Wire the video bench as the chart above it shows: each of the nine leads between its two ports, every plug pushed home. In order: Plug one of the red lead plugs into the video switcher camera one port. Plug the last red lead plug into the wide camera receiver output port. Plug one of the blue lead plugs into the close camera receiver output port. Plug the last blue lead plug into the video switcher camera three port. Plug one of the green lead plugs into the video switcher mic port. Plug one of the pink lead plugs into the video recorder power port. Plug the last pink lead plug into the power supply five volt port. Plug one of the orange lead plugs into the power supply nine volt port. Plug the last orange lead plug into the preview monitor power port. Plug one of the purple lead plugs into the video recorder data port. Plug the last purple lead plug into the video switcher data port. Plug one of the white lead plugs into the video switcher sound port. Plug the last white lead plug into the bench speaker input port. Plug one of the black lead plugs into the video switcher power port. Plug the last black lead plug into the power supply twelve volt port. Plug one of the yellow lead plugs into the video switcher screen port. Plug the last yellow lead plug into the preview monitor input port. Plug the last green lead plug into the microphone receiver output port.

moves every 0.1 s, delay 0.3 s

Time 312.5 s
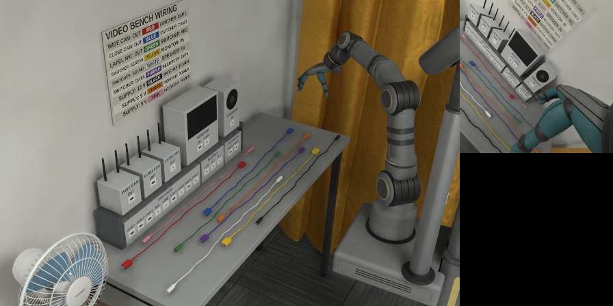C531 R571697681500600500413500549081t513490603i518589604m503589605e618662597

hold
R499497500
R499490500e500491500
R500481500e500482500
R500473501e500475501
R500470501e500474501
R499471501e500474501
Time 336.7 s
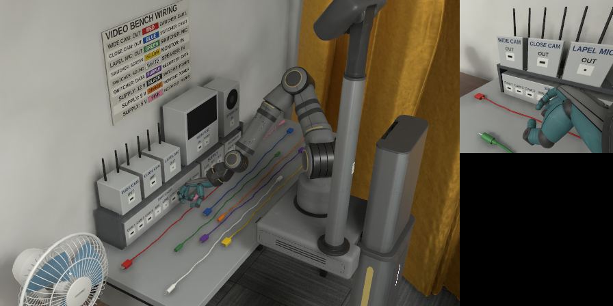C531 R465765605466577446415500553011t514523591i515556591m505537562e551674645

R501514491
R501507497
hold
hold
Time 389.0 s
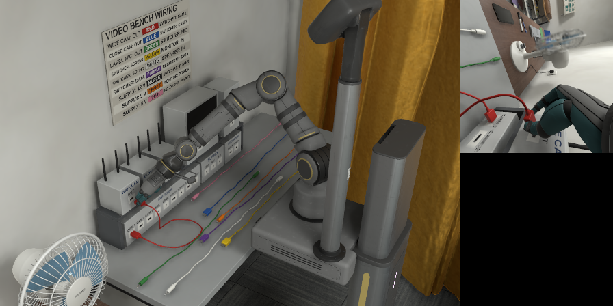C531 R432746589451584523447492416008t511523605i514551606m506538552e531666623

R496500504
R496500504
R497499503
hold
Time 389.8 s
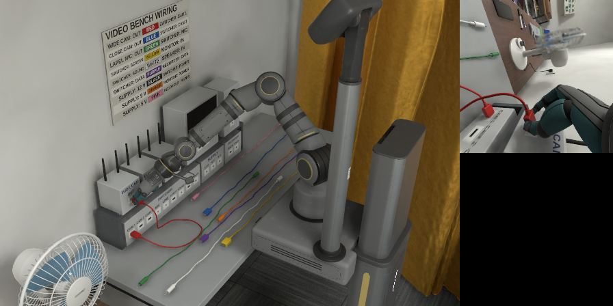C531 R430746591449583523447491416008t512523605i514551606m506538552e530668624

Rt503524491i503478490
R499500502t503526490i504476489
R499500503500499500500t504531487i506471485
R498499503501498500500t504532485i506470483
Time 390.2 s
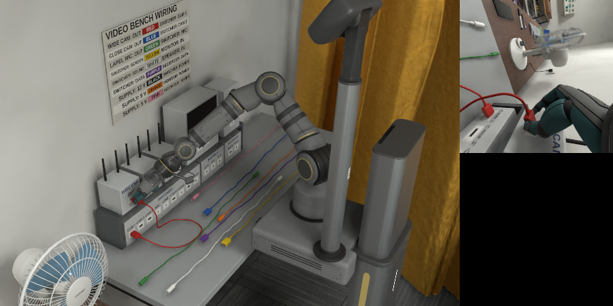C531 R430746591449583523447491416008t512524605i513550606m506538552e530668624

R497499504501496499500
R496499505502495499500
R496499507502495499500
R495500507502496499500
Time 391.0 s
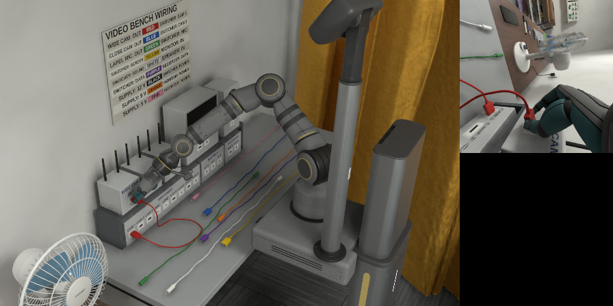C531 R429746592449583522453494412006t513525604i513551606m506538552e530671628

hold
hold
hold
R497500505t500521492i504477490
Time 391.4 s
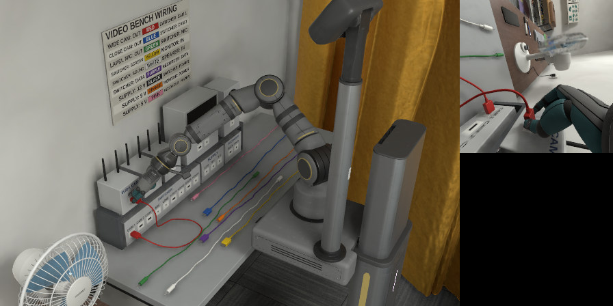C531 R428746593449583521454495411006t514525604i513551606m506538552e529673629

R499500504t500507498i501492498
R500500503t500499500i500501500
R501500502t500499500i500501500
R502500501i500499499
R504499499t500499500i500499499
R505496498t500496500i500502499
R507491497t499493500i500507499m500499504
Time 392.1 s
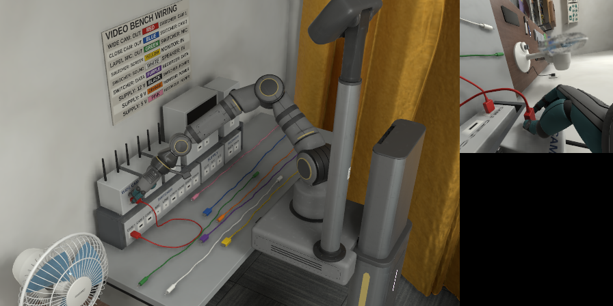C531 R428746593449583521454494411009t514524604i513554606m506538552e530672629

R509486496t499495500i500507499m500500506
R511481494i500504500m500501506
R514479495499501500500m500500505
R515482499497503499500i500499500m500499504
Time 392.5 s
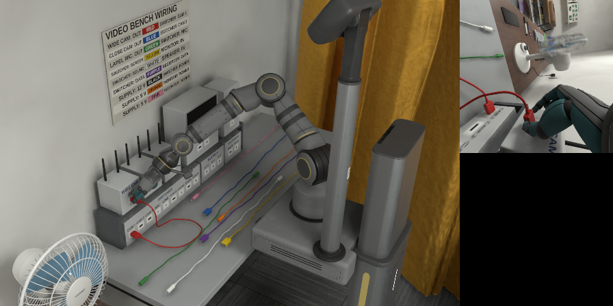C531 R430745592449583522454495411014t514521604i513557605m506537553e531671628

R516489506494506498500m500499503
R515500515490509496500i500499500
R515508522487512496500
R515514527484514495500
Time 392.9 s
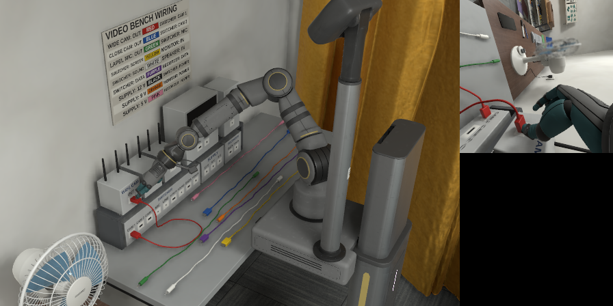C531 R434738591449583521453493412018t513518604i513561605m506537560e536666627

R515517529484515495500t500501500
R515518530483516495500
R515518530483516495500
R516517529483516495500
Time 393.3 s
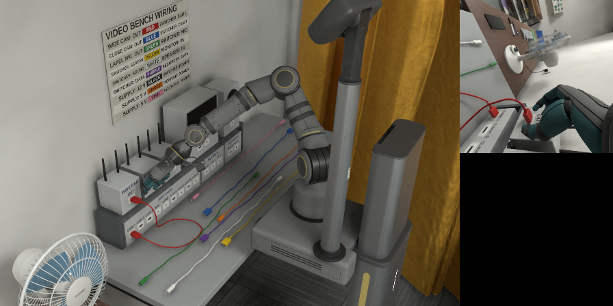C531 R440740597455588515441484421018t513518604i513560605m506536562e542667632

R517516528484516494500
R519515526484516495500
R520514524484516495500
R522514523483515495500
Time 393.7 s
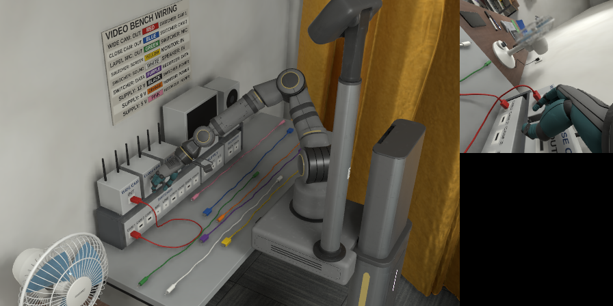C531 R446746607463593504426473438017t513519604i513560605m506536562e548673639

R522513522483515495500
R522513522483515494500
R522512522484516494500
R523513521484516494500
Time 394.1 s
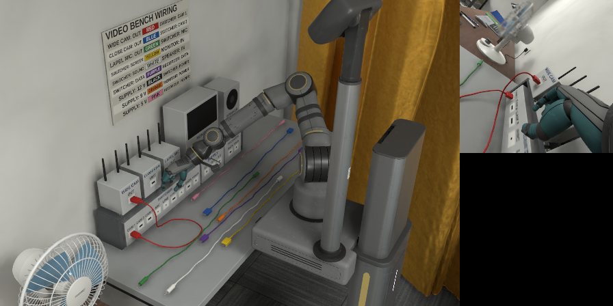C531 R453751615469595492414468460017t513519604i513560605m506536562e556678644

R523513521484516495500
R523513521483515495500
R523513520483515495500
R523513519484515495500
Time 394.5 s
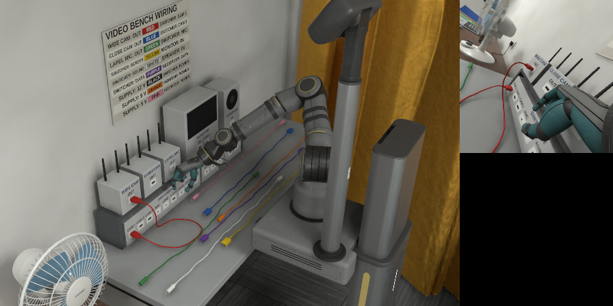C531 R461756622472594479406469484017t513519604i513560605m506536562e565682647

R523513518484516495500
R524513518484516495500
R524513517483516494500
R524512516483515494500
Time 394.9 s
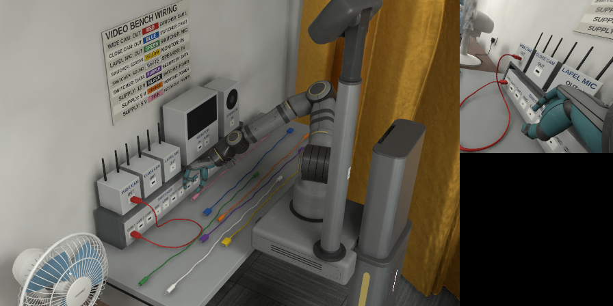C531 R469761629472589465404473508017t513519604i513560605m506536562e575687648

R524513516484515495500
R524513515485515495500
R523515514485515495500
R518515512487512496500
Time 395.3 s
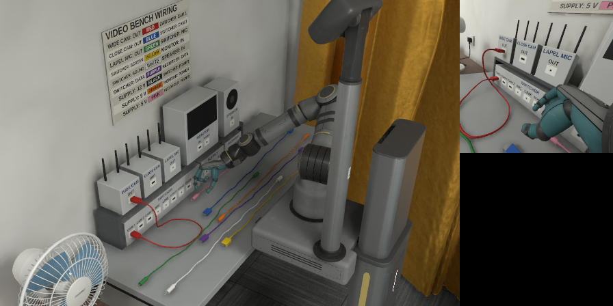C531 R478765634470583453406484531017t513519604i513560605m506536562e582690647

R514515510490509497500
R508513506495505498500
R504511503498503498500
hold
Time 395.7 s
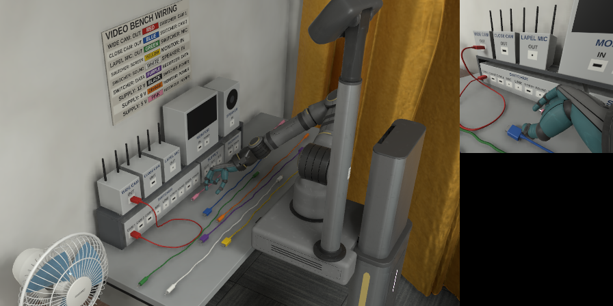C531 R485770639465575444413496549017t513519604i513560605m506536562e589692645

hold
R500500500500500500500
R500500500
hold
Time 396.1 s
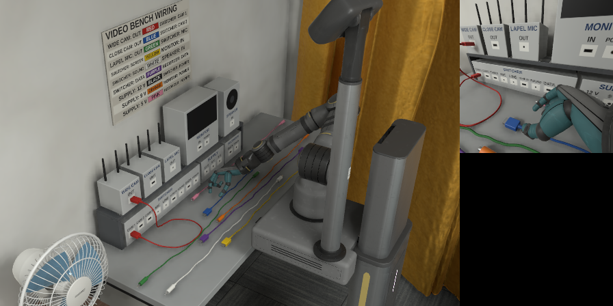C531 R488774640464573442415500553017t513519604i513560605m506536562e590694646

hold
R498502498
R496505496
R493509491500499500500
R491513487
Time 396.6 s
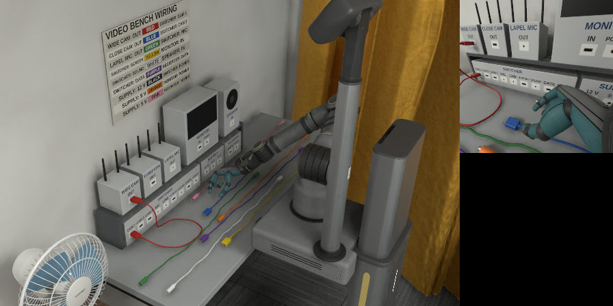C531 R488774640464573442415500553017t513519604i513560605m506536562e590695646

R489516485500498500500
R489517484
R491516487
R493515490
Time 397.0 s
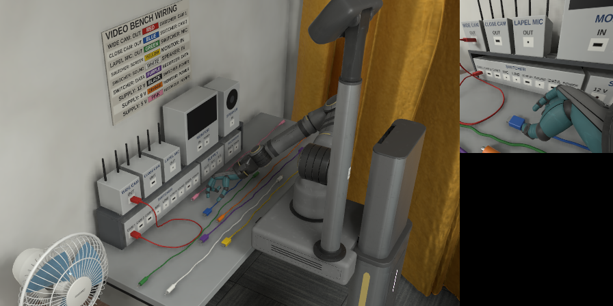C531 R485777637464573442415500553017t513519604i513560605m506536562e588697647

R496513494
R497511496
R498507498
R499505499
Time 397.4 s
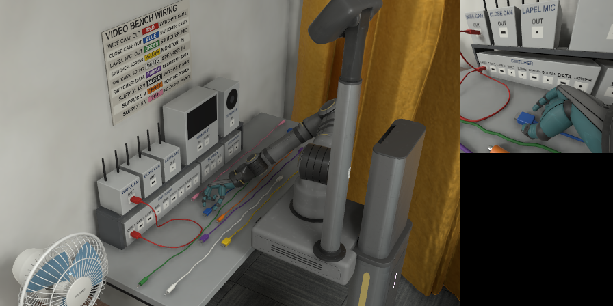C531 R482783632465573442414500552017t513519604i513560605m506536562e585703649

hold
hold
Rt499502500i500498500
Rt499504500i499496500
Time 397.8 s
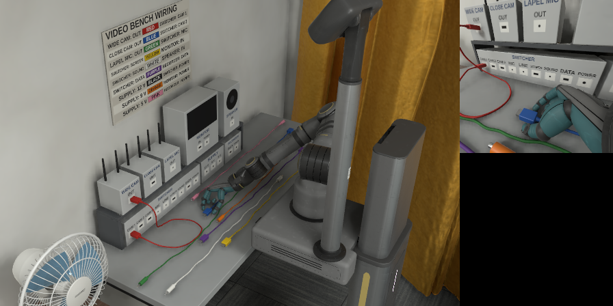C531 R482786632465573442414500552017t513519604i513560605m506536562e584706650

hold
Rt499504500i500495500
Rt499504500i500494500
Ri500494500
Rt499504500i500494500
Rt499504500i500493499
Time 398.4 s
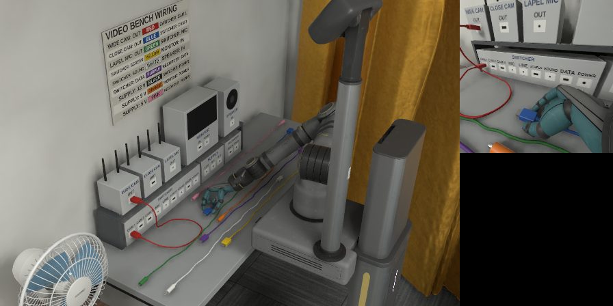C531 R482785632465573442414500552013t513522604i513559606m506536562e584706650

Rt499500500i500496499
Rt500505499i501492498
Rt500509497i501488496m500500498
Rt501512496i502486495m500500497
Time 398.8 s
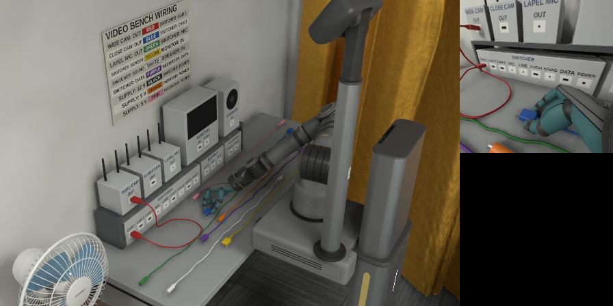C531 R482785632465573442414500552008t513525605i513555606m506536562e584706650

R499501499t500515495i502484495
R499499499t502522491i504478491m500500497
R499496499t502523490i504477490
R500491500t502524491i505476490m500500497
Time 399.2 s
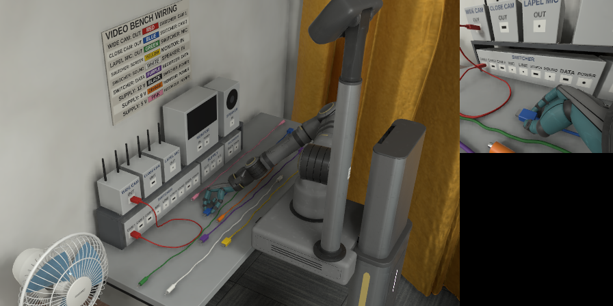C531 R482785632465573442414500552007t514525604i513553605m506537560e584706650

R500484500t501517494i503482493
R498476500500501500500t500510497i502488496m500500497
R494470500500503500500
R488462500500508500500t500511497m500500498
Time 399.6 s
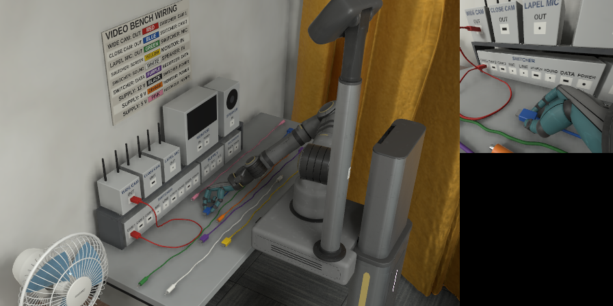C531 R482784632465573442414500552006t513526604i513553605m506537557e584705650

R482457501500512500500i502489497m500501498
R475453500500517500500
R470452499500521499500t501515496i502487496e478459490
R467452498500523499500t502516494i503484494e472458487
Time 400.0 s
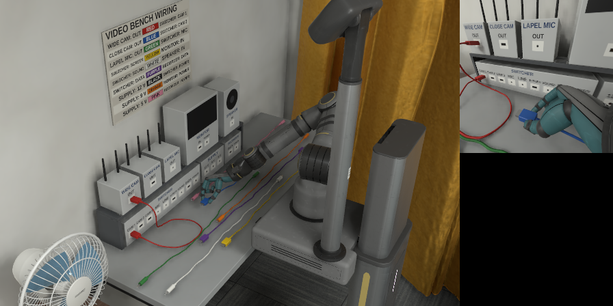C531 R479772632462573444418500557007t513525604i513553605m506537554e584696648

R468454498500523499500t502518494i503481493e469458484
R470459496500523500500t502520492i503479491e467462482
R474466494500524500500t503522491i503477490e467468482
R479476490500524500500t503524491i504476490
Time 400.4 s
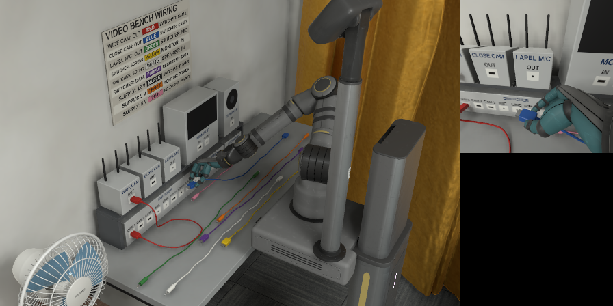C531 R468756632450574455434501575007t513526604i514553606m506538553e577681645

R483483488501524500500
R485488487501523499500
R486490487501524499500
R486491486500524499500
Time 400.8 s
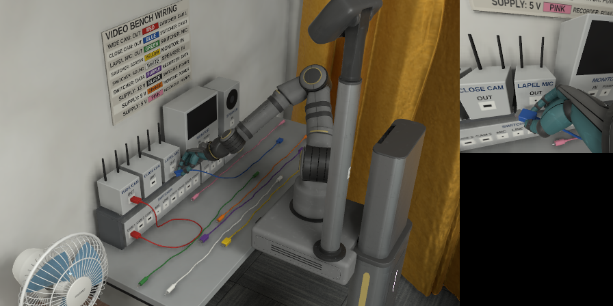C531 R459744630439574471458501591006t513526604i515553606m506538553e565669639

R487492485500524499500
R489494484500523499500e459504488
R492496482501523499500t505523490i502476489e458508488
R496500479501523499500
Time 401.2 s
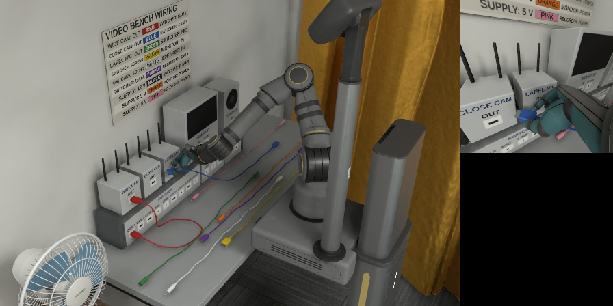C531 R454741626434575490486501599006t512527604i515553606m506538553e552666634

R500503476501524499500t505521492i502478491
R504507474500524499500t504523491i504476490
R506509474500524499500t503520492i503479491
R505510476500522499500t503522491i502477490
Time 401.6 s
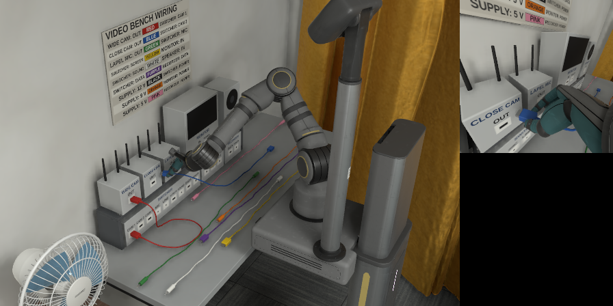C531 R452740620435575509514501599006t513527604i513553606m506538553e538668630

R501509480501520500500t503516495i501483494
R496508488500516500500t502513495i501486495
R490507495500511500500t501511497i502489497
R487505503500506499500
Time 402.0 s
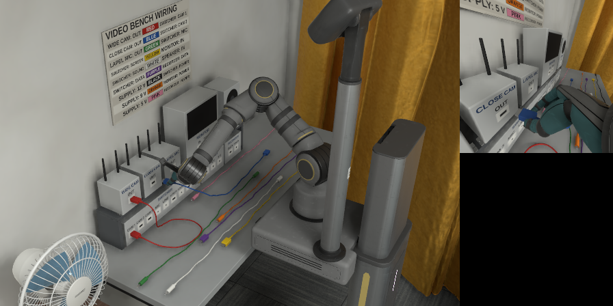C531 R453743611441576527541501591006t514526604i513553606m506538553e524672623

R486504507
R489502507500501500500
R493500505
R497499503
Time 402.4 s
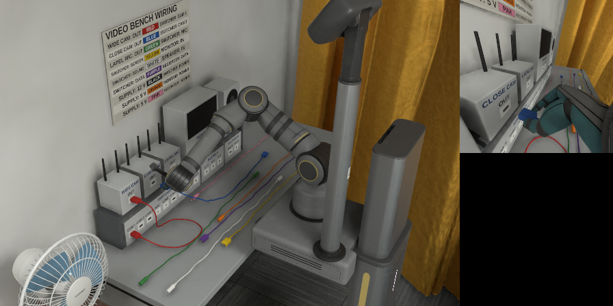C531 R450746610445576534553500585007t515526604i513553606m506538553e516678618

hold
hold
hold
R499500501500499500500t499511497
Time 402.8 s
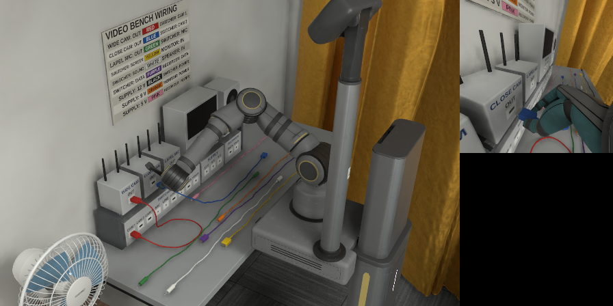C531 R448746611445576535553500585007t515526604i513553606m506538553e515679618

R497500502
R496500503499499499500
R495499503499499499500
R495499503
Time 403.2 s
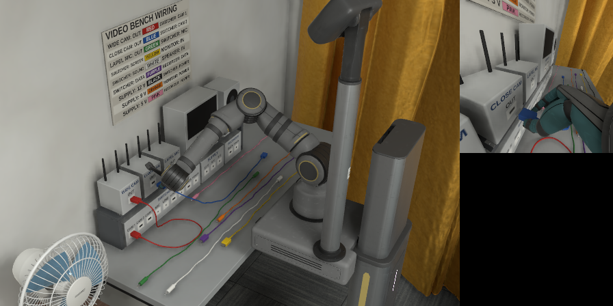C531 R447746612445576534553500585007t514526604i513553606m506538553e515679618

R495500503500499500500
R496500503e499504502
R497500503
hold
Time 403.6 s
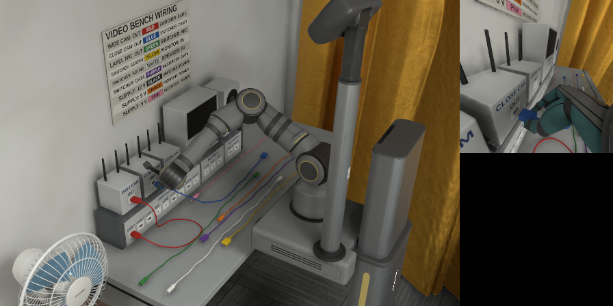C531 R445746612445577533552500585007t513526604i513553606m506538553e515679618

R499499502
Rt503513496i502485495
Rt503516495i502483494
Rt504518493i503481492
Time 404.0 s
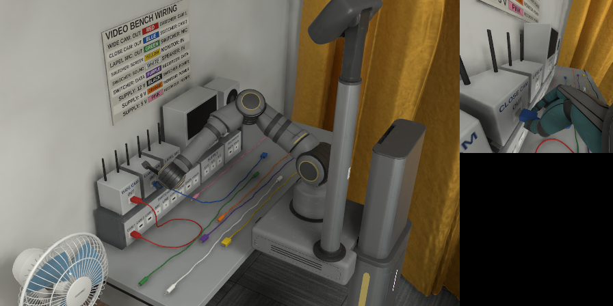C531 R445746613445577533552500586007t512526604i513554606m506538553e514680618

Rt504522492i504478491
R501500500t505524490i505476490
R503500499
R503499499
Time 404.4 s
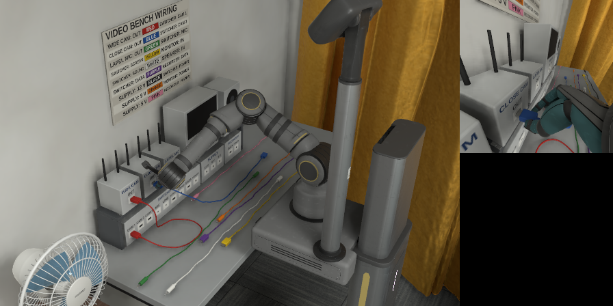C531 R445746613445577533552500586006t512526604i513553606m506538553e514680618

R504499500t502517494i503482494
R502499502t500510497i502488496
R499499503
R497499503
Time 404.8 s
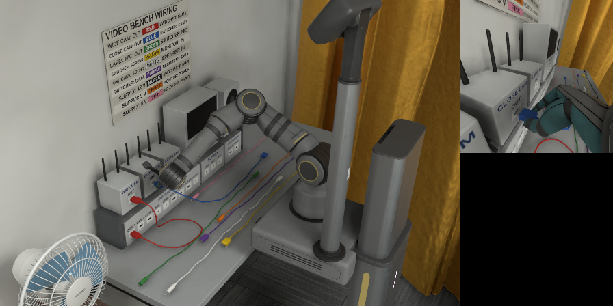C531 R445746613445577533552500586006t515527604i513553606m506538553e515680619

R497499503
hold
Rt501512496i502487496
Rt502514495i503484495
